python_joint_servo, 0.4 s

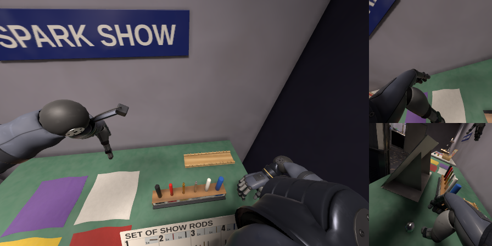R joints -53 43 35 98 105 -83 -89, 159 -427 892, -19 25 -95, 46 88 13, 47, tips 15 15 124, 21 78 125, 4 78 125, -13 79 122, -28 81 109. L joints 89 28 -76 113 57 -98 79, 518 47 1204, 0 0 -100, -100 0 0, 96, tips 15 12 123, 21 -106 124, 4 -106 125, -13 -107 122, -28 -104 102. Torso joints 830. Base. Head -30 40. Camera 124 -43 1551, 66 -39 -64, -50 -86 0
right.servo_j([-0.918, 0.759, 0.611, 1.715, 1.831, -1.454, -1.547])
right.gripper.move(0.047)
right.move_thumb(0.015, 0.015, 0.124)
right.move_index(0.021, 0.078, 0.125)
right.move_middle(0.004, 0.078, 0.125)
right.move_ring(-0.013, 0.079, 0.122)
right.move_little(-0.028, 0.081, 0.109)
left.servo_j([1.555, 0.488, -1.330, 1.977, 1.002, -1.702, 1.379])
left.gripper.move(0.096)
left.move_thumb(0.015, 0.012, 0.123)
left.move_index(0.021, -0.106, 0.124)
left.move_middle(0.004, -0.106, 0.125)
left.move_ring(-0.013, -0.107, 0.122)
left.move_little(-0.028, -0.104, 0.102)
torso.move(0.830)
base.move(0.000, 0.000, 0.000)
head.move(-0.529, 0.699)

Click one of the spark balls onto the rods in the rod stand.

right.servo_j([-0.940, 0.556, 0.708, 1.869, 1.589, -1.482, -1.724])
right.gripper.move(0.048)
right.move_little(-0.027, 0.081, 0.109)
